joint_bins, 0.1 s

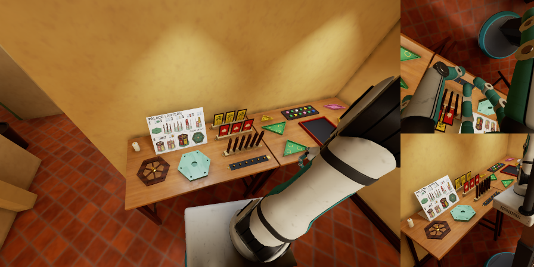R joints 60 15 121 0 45 -139, 278 -382 1159, 0 0 -100, 19 98 0, 23, tips 0 -19 146, 111 -36 131, 12 16 146, -11 16 146, -111 -36 131. Torso joints 873. Base. Camera 17 174 1816, 64 -8 -76, -13 -99 0

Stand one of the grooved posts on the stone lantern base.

118 130 129 128 125 165 42 128 128 128 128 128 128 128 128 128 128 128 128 128 128 128 128 128 128 128
